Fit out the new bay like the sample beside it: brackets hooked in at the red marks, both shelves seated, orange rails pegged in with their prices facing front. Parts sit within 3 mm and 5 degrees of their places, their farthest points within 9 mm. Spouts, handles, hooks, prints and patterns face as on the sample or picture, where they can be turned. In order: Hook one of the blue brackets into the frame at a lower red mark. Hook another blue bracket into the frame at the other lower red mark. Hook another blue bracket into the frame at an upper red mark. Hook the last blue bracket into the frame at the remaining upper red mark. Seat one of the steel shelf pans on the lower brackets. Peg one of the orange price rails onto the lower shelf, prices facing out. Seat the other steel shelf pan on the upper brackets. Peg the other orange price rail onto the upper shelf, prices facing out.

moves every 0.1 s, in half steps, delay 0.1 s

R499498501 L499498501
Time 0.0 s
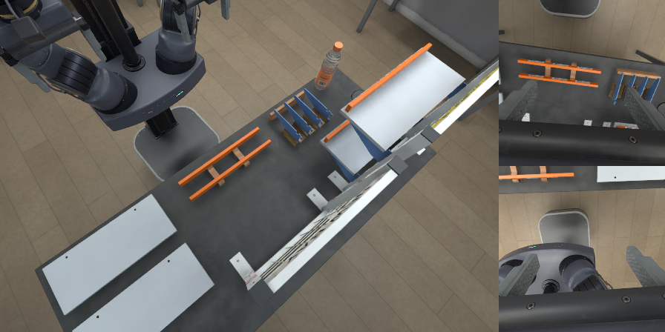C568 R421601337500600500426500432110e354573364 L482610383500600500574500568110e470571457

B505501499
B517504496
R501500501 B533508492
B546511488
B553512487
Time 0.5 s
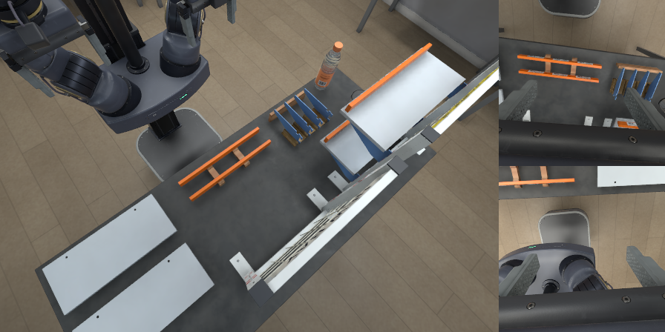C568 R426600333500600500425500433110e359573361 L488609377500600500575500567110e476571453

L504502499 B550512488
B539510491
B523506494
hold
hold
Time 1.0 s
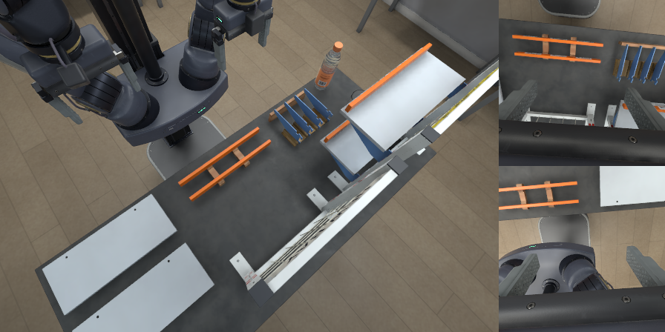C568 R441601320500600500423500436110e374573350 L505610362500600500577500564110e495571438

hold
hold
hold
hold
hold
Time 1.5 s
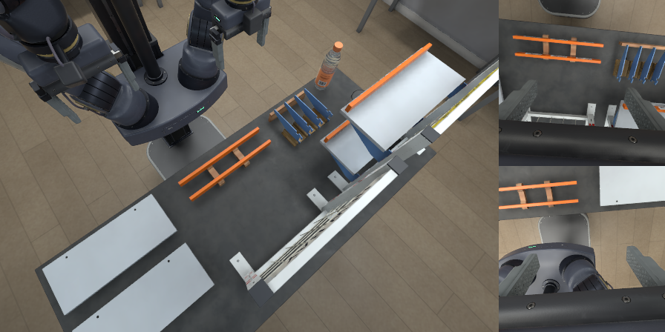C568 R440601320500600500423500436110e375573350 L504610362500600500577500564110e495571437

hold
hold
Le510502498
hold
Le517506500
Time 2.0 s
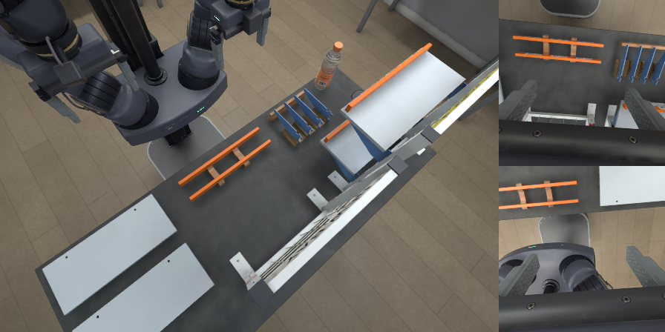C568 R440601320500600500423500436110e375573350 L504610362500600500577500564110e496571437

hold
Le520506499
Le523506499
hold
Le518508498
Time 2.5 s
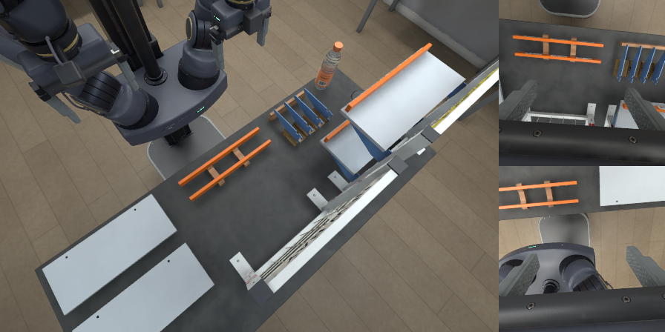C568 R440601320500600500423500436110e375573350 L504610362500600500577500564110e500573437

R499500501 Le523508497
Le525510496
R499500501500500500484 L499500501500500500460e523508497
R497504494497504497500 L503506503496496502460e512506508
R495510482491510492500 L509512505492490503460
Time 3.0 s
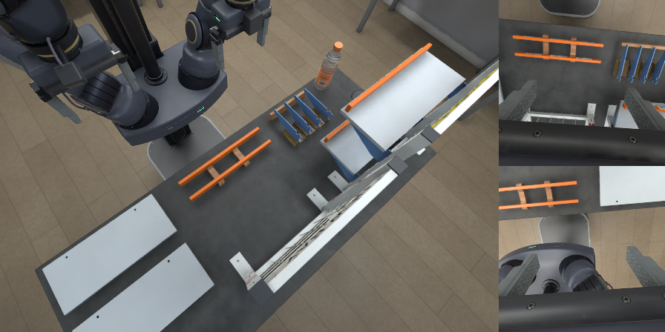C568 R440601320500600500423500436110e375573350 L504610362500600500577500564110e505575437

R489524459481520485500 L516526509483478506500
R483540434470530480500 L526540513476466508460
R478554407461538474500 L534550516469456509460
R474564388453542472500 L539552514468448511460
R468570376450540472500 L541554514468444511473
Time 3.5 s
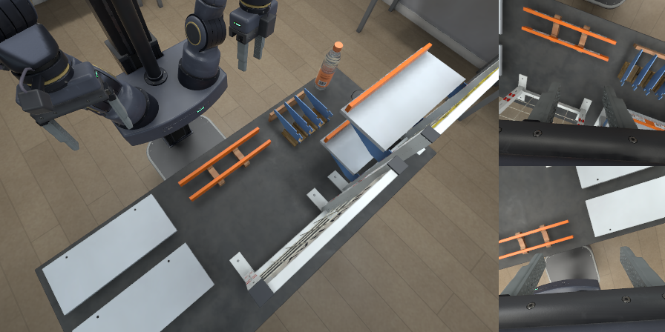C568 R437611303513596476410501456094e365575355 L510619365496598480556518581045e497573450

R465572371450534475500 L543554516469442509500
R464572372454528476500 L544554517472440509500
R467570378458522477500 L544554517473440508500
R467574378464516477500 L546558519473438508500
R464576381470512477500 L546560519473438508500
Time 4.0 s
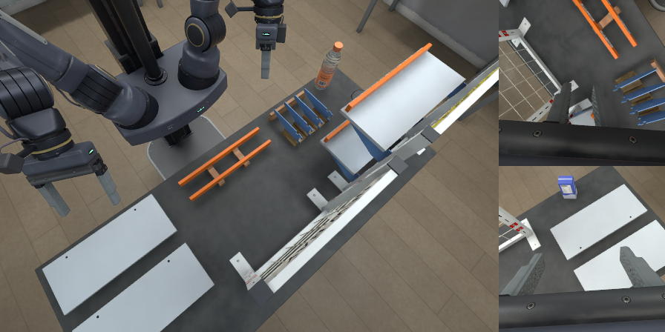C568 R428629271520575437403509479094e360576362 L522634368505590456507544590026e480573461

R457582394478508474500 L544564517475440509500
R449592411482504472500 L544566517475440509500
R445594448489502473500 L539564514478444509500
R443594482496500475500 L533560515479450510500
R439590509501500470500 L530560512481454512500
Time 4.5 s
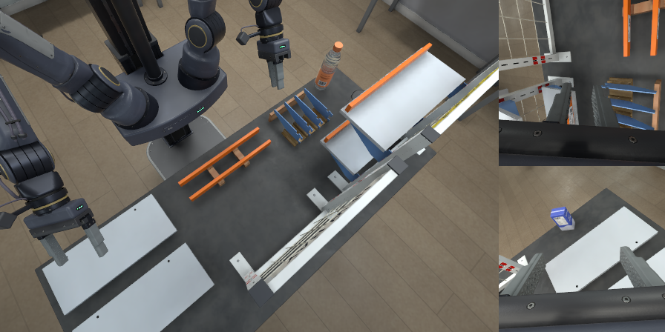C568 R417652250532558425406528482094e371573353 L533651372524580445459560569026e473573461

R433590536505500463500 L530568512478450515500
R429594557507502455500 L533578512475446518500
R431592570513506446500e515528412 L533582512471444522500
R434588573515508437500e502552381 L533582512467442526500
R438580571515510432500e481582360 L529578511465444531500
